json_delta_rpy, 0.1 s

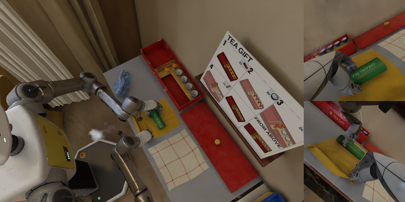R 470 -79 20, 0 0 -100, 99 12 0, 0, tips 18 46 136, 24 57 137, 8 56 137, -11 52 131. L 592 25 33, 0 -17 -99, -100 0 0, 46, tips 13 -18 134, 25 -81 135, 7 -81 135, -11 -81 131. Base. Camera 448 -347 1169, 14 37 -92, 88 -48 -6

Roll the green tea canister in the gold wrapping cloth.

{"left": {"position": {"x": 0.1, "y": -0.4, "z": -0.3}, "grip": 0.46}}
